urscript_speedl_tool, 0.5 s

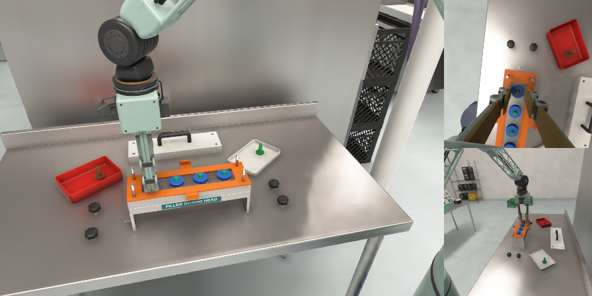R -172 525 627, 0 100 0, -22 0 98, 36. Base. Camera 1505, 1 57 82, 100 -1 0

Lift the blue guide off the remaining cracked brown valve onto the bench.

speedl(in_tool([0.000, 0.005, -0.077, 0.00, 0.00, 0.00]), a=5)
rq_move(254)
set_base([0.000, 0.000, 0.000])
